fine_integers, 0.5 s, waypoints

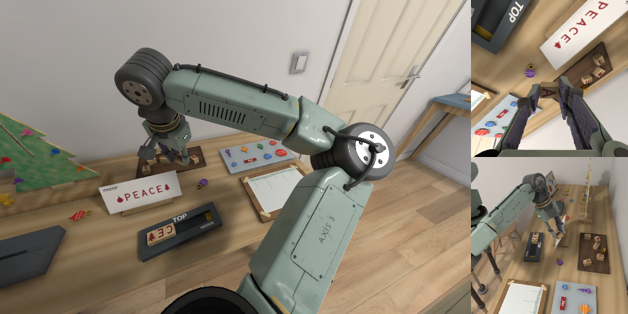R 631 -9 155, 36 -3 -93, 65 73 23, 31. Base. Camera 236 -31 446, 73 -28 -63, -36 -93 0
63106,-911,15519,10341,25825,1514,3119,0,0,0

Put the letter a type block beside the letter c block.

50698,2133,7821,21439,24068,-1623,2661,-19,-8,0
